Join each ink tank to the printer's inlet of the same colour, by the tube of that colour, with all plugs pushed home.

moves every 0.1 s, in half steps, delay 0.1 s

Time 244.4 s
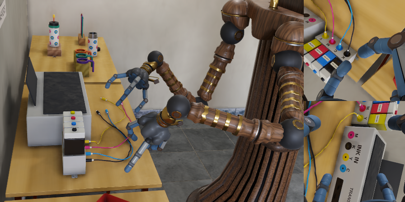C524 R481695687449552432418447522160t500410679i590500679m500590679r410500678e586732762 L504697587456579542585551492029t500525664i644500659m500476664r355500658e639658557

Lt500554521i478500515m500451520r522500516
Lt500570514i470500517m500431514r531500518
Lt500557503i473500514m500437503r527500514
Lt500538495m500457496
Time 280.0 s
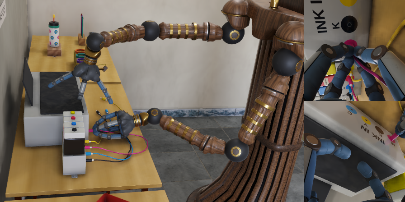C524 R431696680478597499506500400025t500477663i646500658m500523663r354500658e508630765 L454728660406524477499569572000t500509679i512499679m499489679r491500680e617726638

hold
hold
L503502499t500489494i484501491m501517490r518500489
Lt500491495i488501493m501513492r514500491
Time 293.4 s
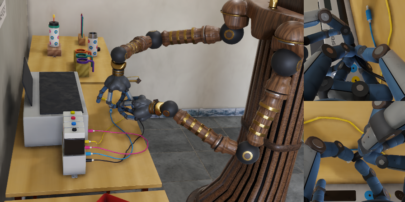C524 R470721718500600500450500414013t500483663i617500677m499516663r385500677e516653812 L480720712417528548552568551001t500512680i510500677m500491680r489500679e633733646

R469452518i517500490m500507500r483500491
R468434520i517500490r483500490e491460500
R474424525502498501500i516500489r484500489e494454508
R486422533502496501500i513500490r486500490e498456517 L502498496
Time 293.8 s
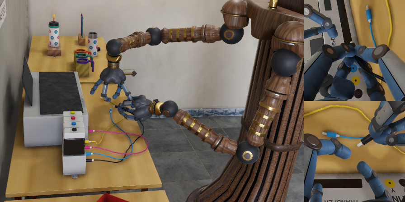C524 R464710722500600500450500413025t500478663i634500667m499523663r368500668e515645813 L480720712417528548552568551001t500512680i510500678m500491680r489500680e633733646

R502436537500492500500r489500492e504468527 L502498492500496500500
R513454540500490500500i505500496r494500495 L504496484500490500500
R519476534500492500500 L505494471501482503500
R515488523502494501500 L503492454501474503500
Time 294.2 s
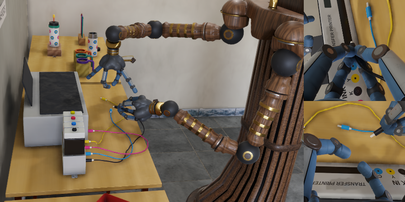C524 R464698731500600500455500411026t500477663i645500658m499523663r355500659e517640821 L480720709414528544550568554001t500512680i510500678m500491680r489500680e635735650

R511494510r498500498 L504492444499468502500t500489493i489500493m500517490r515500491
L503492437499462502500t500488493i487500492m500519489r517500490
L497492438501460503500t500487492i485500491m500520488r519500489
L489496441501462503500t500486492m500521487r519500488
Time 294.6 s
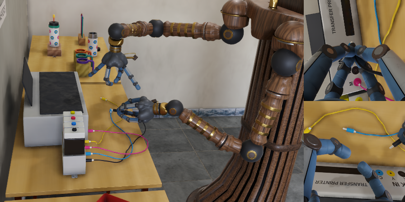C524 R466697733499600500457500410026t500477663i646500658m499523663r356500659e518640822 L479718694405526517531569566001t500512679i509500677m500491680r489500679e641736657

L474504444499464502500
L459512448499466502500
L444518452501468503500
L434522458501470503500
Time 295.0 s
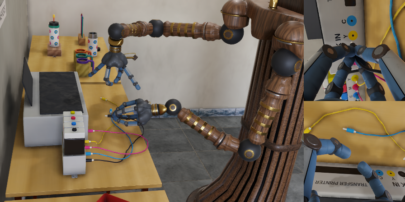C524 R466697733500600500457500410026t500477663i646500658m499523663r356500659e518640822 L472720683403525496515569571001t500512680i509500677m500491680r489500679e632734654

L437520464500474500500e418472472
L446516469500478500500e428472479
L463512477499484502500e447478489
L479506487500490500500
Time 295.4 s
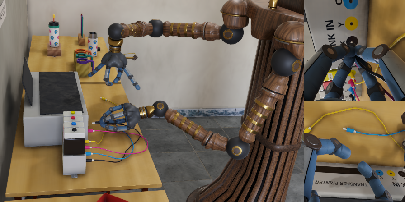C524 R465697733500600501457500410026t500477663i646500658m499523663r356500659e518640822 L457725674406524477500569573001t500512680i509500677m500491680r489500679e618729650

Lt500488493i487500492m500518489r517500490
Lt500490494i490500494m500516491r514500492
L503500499
hold
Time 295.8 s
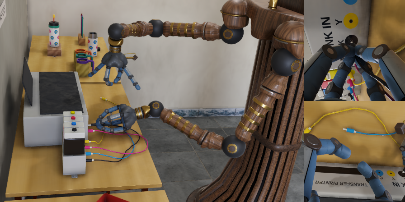C524 R466697733500600500457500410026t500477663i646500658m499523663r356500659e518640822 L456726674406525475499569573001t500512680i509501677m500491680r489500680e616728650

L501498498
L499498497
L497500496
L494500495
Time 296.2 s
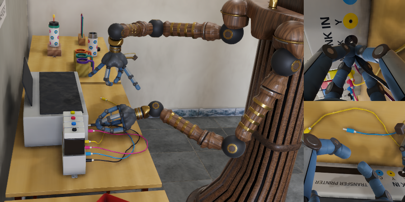C524 R466697733500600500457500410026t500477663i646500658m499523663r356500659e518640822 L456726673406525475499569573001t500512680i509501677m500491680r489500680e616728650

L492500494
L491500496
L493500496
L492500498
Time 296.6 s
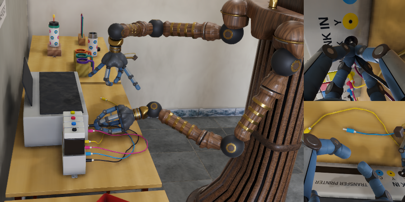C524 R466697733500600500457500410026t500477663i646500658m499523663r356500659e518640822 L453727672406525475499569573001t500512680i509501677m500491680r489500680e614727649

L491500500t500488494i489499494r515500491
L492500498t500487493i487499492m500518489r517499490
L487502495t500486492i485499491m500520488r518499489
L469502486m500521487r519499488
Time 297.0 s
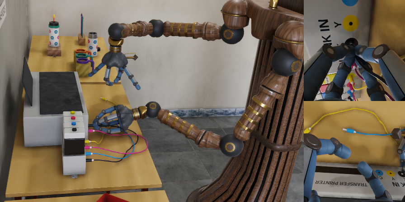C524 R466697733500600500457500410026t500477663i646500658m499523663r356500659e518640822 L452727673406525475498569573001t500512680i509501677m500491680r489501679e612726649

L460502482
L477500488t500485491
L495500497
L500500500
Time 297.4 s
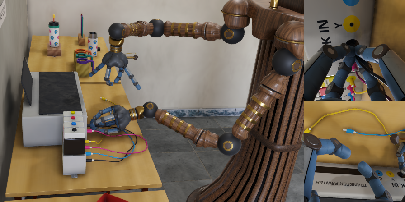C524 R466697733499600500457500410026t500477663i646500658m499523663r356500659e518640822 L449727672406524475498569573001t500512680i509501677m499492679r488501679e610725649

hold
hold
hold
L502500501t500487493i487499492m501518489r517499490
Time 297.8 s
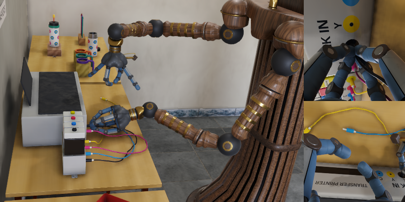C524 R466697733500600500457500410026t500477663i646500658m499523663r356500659e518640822 L449727672406524475498569573001t500512680i509501677m499492679r488501679e610725649

Lt500490495i491499495m501514492r513499493
L504500502t500492495i494499496m501511493r511499494
Lt500493496i496499497m501509495r509499495
Lt500494497i497500498m500508496r507499496
Li497500499m500508497r506500497
Lt500495498i498500499m500507497r505500497
L504498500m500506497
Lt500496498i499500500r504500498
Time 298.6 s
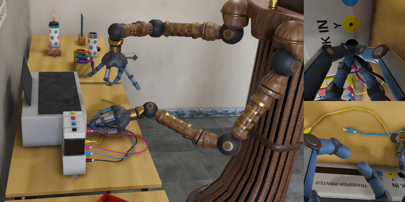C524 R466697733500600500457500410026t500477663i646500658m499523663r356500659e518640822 L449727672406525475499569573002t500512680i510500678m500491680r488500680e610726649

L504498500t500508500i510500502m500493500r493500500
L506498501t500527501i524500502m500471502r471500502
L508496502t500537500i537500501m500454502r460500500
R503498499 L509492500t500533500i538500500m500466499r466500499
R499498506 L512490499t500521498i527500499m500475497r468500496
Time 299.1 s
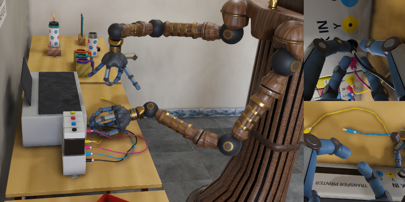C524 R466697733500600500457500410026t500477663i646500658m499523663r356500659e518640822 L450726673406525475499569573072t500547681i542500680m500455682r456500680e611726649

R493500514 L515488501t500510498
R487504522500506500500 L521480502r482501498
R486510524500514500500 L530468504r488502499e511504496
R491518518500522500500 L540456505501502503500r495501500e520508496
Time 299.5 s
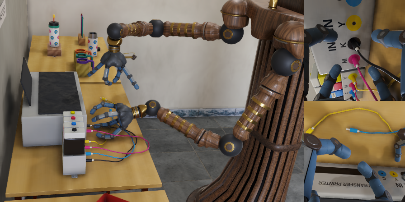C524 R463698737500600500452500412026t500477663i646500658m499523663r356500659e519641824 L455722673406525475499569573093t500556679i556500679m500444679r435500677e614727649

R498524508500528500500 L551450506500506500500r506500502
R504526502499532502500 L564458501500514500500r509499502
R505528498499536502500e503518499 L575470498500522500500r510499502
R505528498500534500500 L579482495500528500500r507499501
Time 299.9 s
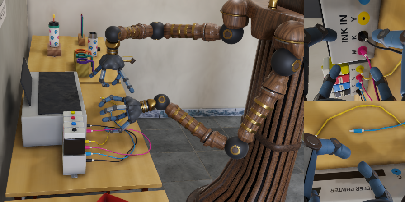C524 R462705739500600500432500426026t500477663i646500658m499523663r356500659e520645825 L468713674404525485507569572093t500557679i556500679m500444679r441500678e627732651

R506526496500530500500 L578490492500532500500r505500501
R506526496500530500500 L577494494500532500500r501500500
R505524498500530500500 L574494495500530500500r499500500
R505526498500530500500 L575492502501530498500
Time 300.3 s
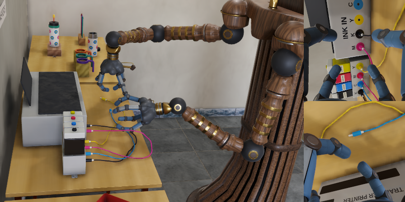C524 R463710738500600500418500442026t500477663i646500658m499523663r356500659e521650825 L483712674404526506522569569093t500557679i556500679m500444679r445500679e648737662

R505528498502532501500 L578492515501532498500
R505528498501534503500e503518495 L578492532500534500500
R506530496499534502500e503520495 L575492551500536500500
R505528498500532500500e504522496 L570492560499534497500
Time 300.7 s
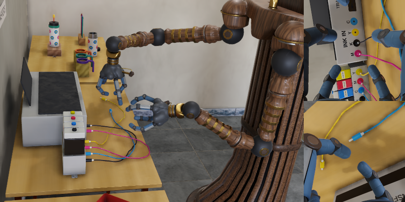C524 R464718738500600500405500468026t500477663i646500658m499523663r356500659e522654824 L502710682409526532541568560093t500557679i556500679m500444679r444500679e659737675

R504526497500530500500 L562494560499528497500
R504520497500524500500 L551496550501524498500
R505512498500516500500 L535498533501518498500
R504504497499508502500 L521498517500510500500
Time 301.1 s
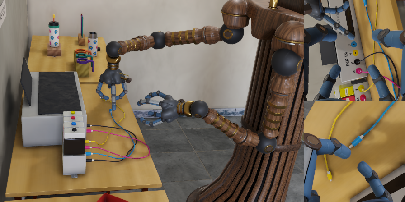C524 R464723738500600500401500486026t500477663i646500658m499523663r356500659e523658823 L512709693416527546551568553093t500557679i556500679m500444679r444500679e663736679

L510500507
R503500499500500500500
hold
R503498499
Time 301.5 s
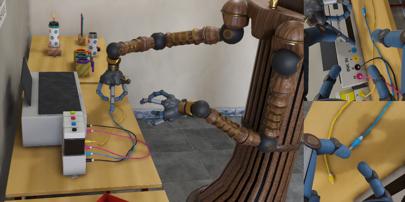C524 R464723738500600500401500488026t500477663i646500658m499523663r356500659e523659824 L514709695417527548552568551093t500557679i556500679m500444679r444500679e664736680

R503500499 L503498499t500496500i496500500m500505500r505500500
R503510499 Lt500490500i490500500m500510500r510500500
R501526498500496500500 Lt500488500i488500500m500512500r512500500
R501546498500492500500 Lt500499500i498500500m500502500r503500500
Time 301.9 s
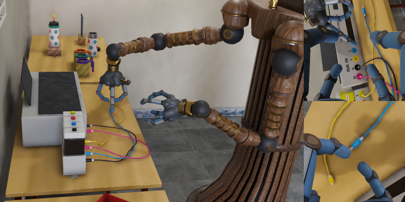C524 R464726738500600500401500487026t500477663i646500658m499523663r356500659e524661823 L514709695417527549552568551077t500548679i549500679m500452679r452500679e664736680

R501556498502492501500e504520493 Lt500491498i487500497m500514496r514500496
R501554498e504518493 Lt500496500i497500500m500504500r504500500
R501540498499498502500e505518494 Lt500493498i491500497m500509497r509500497
R503524499 Lt500502501i503500502m500497502r497500502
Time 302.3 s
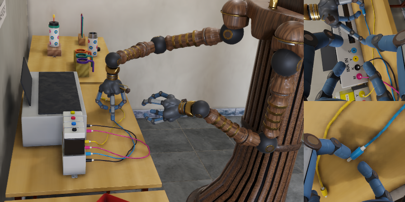C524 R463738737500600500402500483026t500477663i646500658m499523663r356500659e525665822 L514709695417527549552568551063t500542678i542500678m500459678r460500678e664736679

R502510501 Lt500496499i494500499m500505499r506500499
R503502499500500500500 Lt500489497i484500495m500516495r516500495
Lt500501501i501500501m500498501r498500501
Rm501500500 Lt500505502
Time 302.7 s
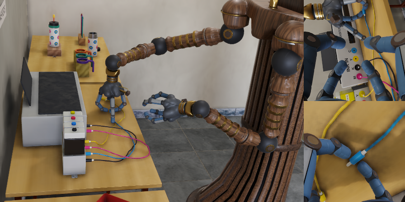C524 R463740738500600500402500482026t500478663i646500658m499523663r356500659e525666822 L514709695417527549552568551047t500535676i532500675m500469675r469500675e664736680

Rt500499500
Rt500505500m501495500r498500498
Lr498500500
Rt500505500m500495500
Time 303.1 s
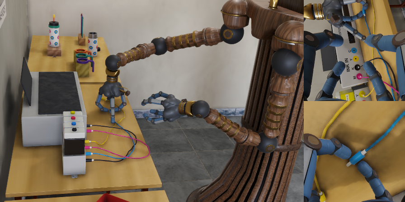C524 R463740738500600500402500482017t500482663i646500658m500519663r357500660e525666822 L514709695417527549552568551065t500543679i542500679m500458679r458500679e664736680

Rt500505500m500495500
Rt500505500m500495500
Rt500505500m500495500
Rt500501499m500499499
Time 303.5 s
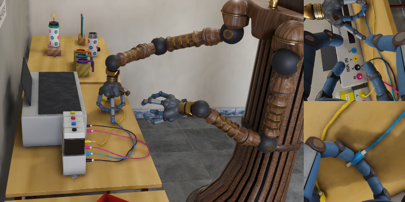C524 R463740738500600500402500482010t500486664i646500658m500516664r357500660e525666822 L514709695417527549552568551065t500543679i542500679m500458679r458500679e664736680

Rt500502498i499500501m500496497r499500499
Rt500504496i495500504m500493494r502500502
Rt500505496i492500507m500492494r507500505
Ri492500506r509500507 L500498500
R503494499i492500506m500492495r508500506 L497498501
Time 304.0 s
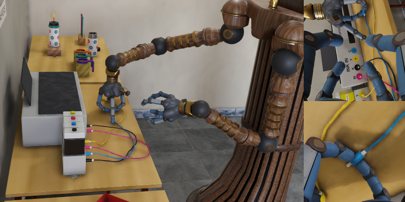C524 R463740738500600500402500483009t500486662i640500663m500515662r362500665e525666822 L514709695417527549552568551065t500543679i542500679m500458679r458500679e664736679

R504490497i492500506r507500505 L494500504
R504480497i492500506 L489500508
R502468496500498500500i492500505r504500502 L487498507
R503460495500494500500i493500505 L491498504
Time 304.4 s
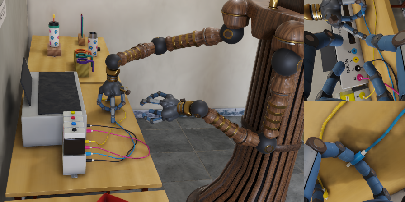C524 R463736738500600500402500482008t500486662i630500670m500514662r373500673e524664822 L511709696417527549552568551065t500543679i542500679m500458679r458500679e661736677

R507460490500488500500i494500504 L496498503
R510466485500478500500 L499498502
R510474480500472500500i500500499e487478491
R512480477500468500500e486478488
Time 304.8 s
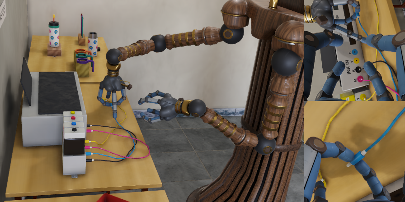C524 R465729735500600500406500467008t500486662i625500674m500514662r377500675e522660821 L510709697417527549552568551065t500543679i542500679m500458679r458500679e660737676

R513484475500464500500i499500500r494500496
R513486473500464500500i494500503
R513486473500466500500
R513486473500466500500i494500503
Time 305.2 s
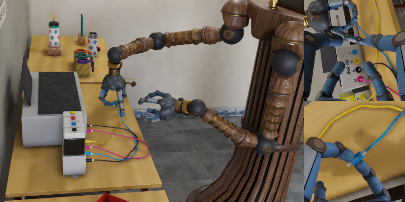C524 R467726729500600500418500442008t500486662i621500675m500514662r376500674e520657819 L510709697417527549552568551065t500543679i542500679m500458679r458500679e660737676

R511488474500464500500i496500502
R513488473500464500500e488484480
R513486475500466500500i497500501e488482483
R511486479500470500500e490486484
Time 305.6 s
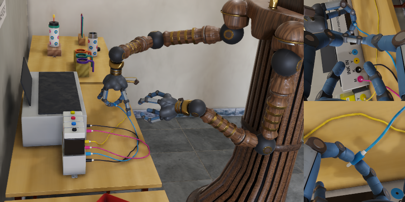C524 R469724724500600500435500424008t500486662i618500676m500514662r376500674e518654816 L510709697417527549552568551065t500543679i542500679m500458679r458500679e660737676

R510490480500476500500
R507494486500484500500
R506496492500490500500
R504496497
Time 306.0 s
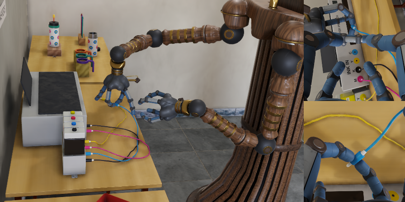C524 R470722721500600500448500415008t500486662i616500677m500514662r376500674e517652814 L510709697417527549552568551065t500543679i542500679m500458679r458500679e661737676

hold
hold
L487504507t500498500i498500500m500502500r501500500
L470510519t500495500i495500500m500505500r505500500
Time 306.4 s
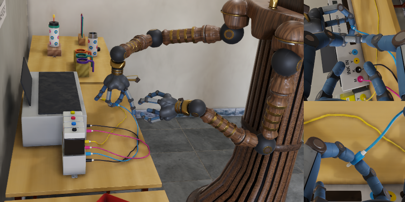C524 R471722721500600500449500414008t500486662i616500677m500514662r376500674e517652814 L507709698417527549552568551064t500542679i541500679m500458679r458500679e660737675

L445518533t500495500
L427524544500500500500t500495500i495500500m500505500r505500500
L417528550t500495500i495500500m500505500r505500500
L417526550t500495500i495500500m500505500r505500500
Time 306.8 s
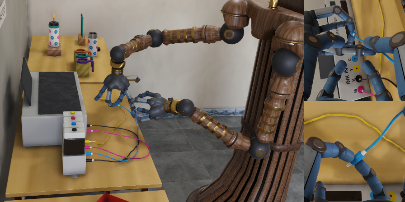C524 R470722720500600500449500414008t500486662i616500677m500514662r376500674e517652814 L493715707417528549553568551053t500536679i536500679m500464679r463500679e646737662

L428522545t500495500i495500500m500505500r505500500
L444518537t500495500i495500500m500505500r505500500e428482448
L463512524t500495500i495500500m500505500r505500500e448486465
L481506511t500495500i495500500m500505500r505500500
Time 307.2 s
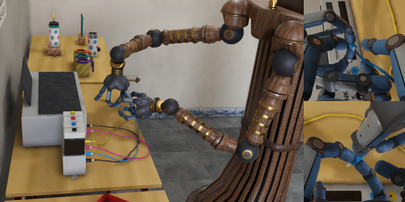C524 R470722721500600500449500414008t500486662i616500677m500514662r376500674e517652814 L479719715417528549553568551041t500530679i530500679m500469679r469500679e632734651

L496502504t500495500i494500500m500505500r505500500
L500498500t500495500i494500500m500505500r505500500
Lt500495500i494500500m500505500r505500500
L500498500t500495500i494500500m500506500r505500500
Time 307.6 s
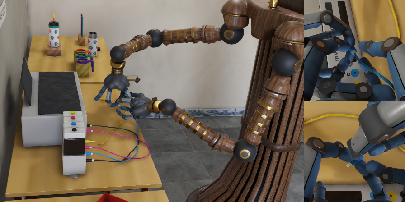C524 R471722721500600500449500414008t500486662i616500677m500514662r376500674e517652814 L478719716417528549553568551027t500523679i523500679m500476679r475500679e630733650

L500500500t500495500i494500500m500506500r505500500
Lt500495500i494500500m500506500r505500500
Lt500495500i494500500m500506500r506500500
L503498499t500495500i494500500m500506500r506500500
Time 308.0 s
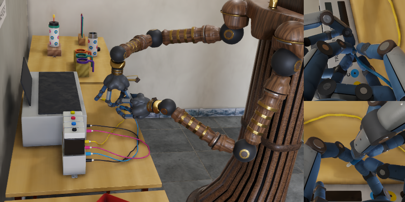C524 R470722721500600500449500414008t500486662i616500677m500514662r376500674e517652814 L478720716417528549553568551014t500517679i517500680m500482680r481500679e630733650

L500498500t500495499i493500499m500506499r506500499
Lt500494499i493500499m500507499r506500499
Lt500495500i499500499m500506500r506500500
Lt500501500m500501499r505500500
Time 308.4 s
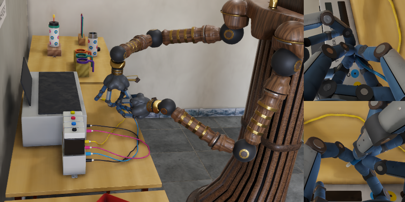C524 R470722721500600500449500414008t500486662i616500677m500514662r376500674e517652814 L477720716417528549553568551006t500513679i513500680m500487680r486500679e630733650

Lt500496498i491500496m500507496r506500497
Lt500492496i485500494m500512493r510500494
Lt500491495i484500493m500513493r511500493
Lt500492496i487500493m500512494r510500494
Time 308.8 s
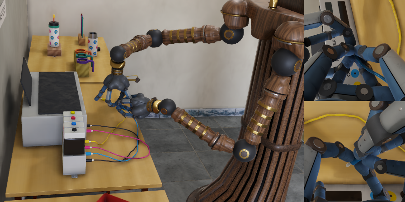C524 R470722721500600500449500414009t500486662i616500677m500514662r376500674e517652814 L477719716417527549553568551003t500511679i511500680m500489679r488499679e630733650

Lt500494497i489500494m500509495r508501495
Rt500502498m501496497r497500498 Li488500494m500510495r509501495
R503496499t500500499m500499500r499500500 Lt500493496i487500493m501511494r510501494
R500496500t500499500m500501500 Lt500492495i486500492m501512493r512501493
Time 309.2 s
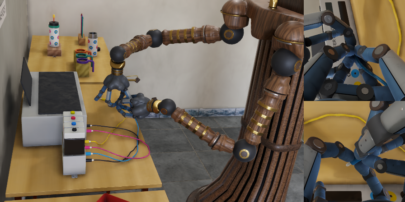C524 R470722721500600500449500414010t500486663i616500677m500515663r377500675e517652814 L477719716417527549552568551002t500511679i511500680m499489679r488499679e630733650

R496494503t500498500m500502500 Lt500491495i485500491m501513493r513501493
R489488508t500498500m500502499 Li485500491m501513492r513501492
R479482514t500494500i510500495m500506500r493500495 Lr513501493
R473470518t500493500i517500491m500506500r487500491
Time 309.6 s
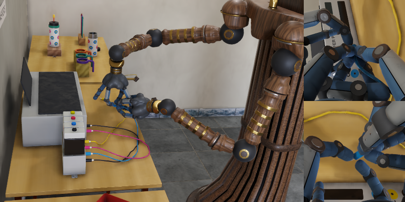C524 R467720722500600500449500414015t500483663i618500676m500518662r375500673e517651814 L477720716417528549553568551001t500511679i510501679m500490679r488499679e630733650

R470452519i517500490r487500491
R470436520i516500489r487500490e491460500
R473426522i514500489r490500492e492452503
R478428531500498500500i511500492r492500493 L502498496500498500500
